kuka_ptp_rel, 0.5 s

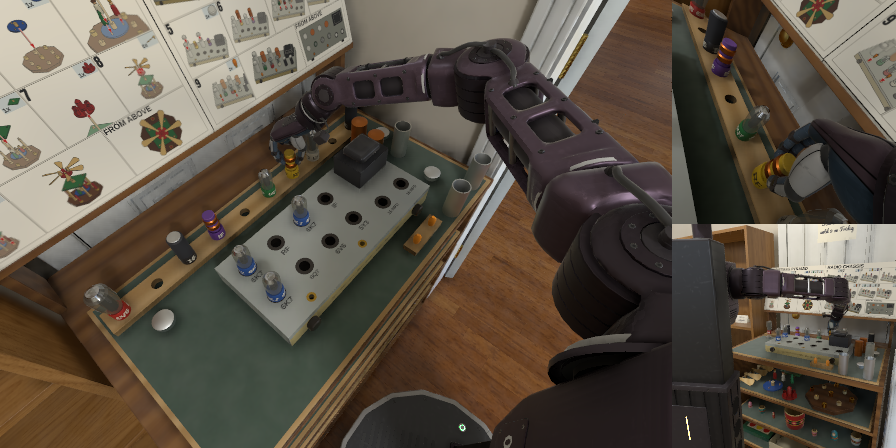R joints 77 74 -99 68 107 -34 -22, 515 -502 71, 0 1 -100, 99 12 0, 19, tips 13 22 104, 20 53 105, 6 54 105, -8 34 54, -18 33 49. Torso joints 686. Base. Camera 255 -15 614, 17 -54 -83, -96 -29 -1

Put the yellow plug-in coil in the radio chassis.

PTP_REL {A1 2.25, A2 1.10, A3 0.63, A4 2.10, A5 -2.37, A6 -2.84, A7 2.04}
GRIP(3.6)
SET_thumb({thumb_x 0.1, thumb_y 1.5, thumb_z 0.6})
SET_middle({middle_x 0.0, middle_y -1.0, middle_z 0.2})
SET_ring({ring_x 0.0, ring_y 0.0, ring_z -1.4})
SET_little({little_x -0.1, little_y 0.0, little_z -1.0})
